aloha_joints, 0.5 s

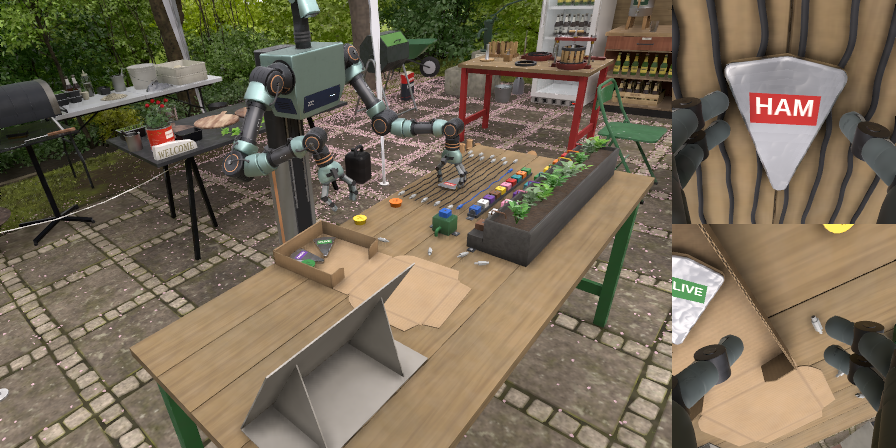R joints -5 38 127 42 -94 -42, 432 -300 149, 30 14 -94, 37 90 25, 59, tips 0 -38 146, 12 37 147, -12 37 147. L joints 28 5 69 5 -97 -6, 564 280 25, 0 0 -100, -100 8 0, 80, tips 0 49 145, 12 -47 147, -12 -48 147. Torso joints 748. Base. Camera 1305 -1395 832, -56 67 -48, 79 61 -8
[0.488, 0.093, 1.210, 0.085, -1.700, -0.111, 0.63, 0.000, 0.049, 0.145, 0.012, -0.047, 0.147, -0.012, -0.048, 0.147, -0.085, 0.662, 2.219, 0.737, -1.648, -0.735, 0.46, 0.000, -0.038, 0.146, 0.012, 0.037, 0.147, -0.012, 0.037, 0.147, 0.748, 0.000, 0.000, 0.000]

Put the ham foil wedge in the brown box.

[0.486, 0.093, 1.191, 0.084, -1.677, -0.113, 0.53, 0.000, 0.044, 0.145, 0.012, -0.038, 0.147, -0.012, -0.039, 0.147, -0.086, 0.665, 2.219, 0.740, -1.645, -0.733, 0.46, 0.000, -0.038, 0.146, 0.012, 0.037, 0.147, -0.012, 0.038, 0.147, 0.748, 0.000, 0.000, 0.000]
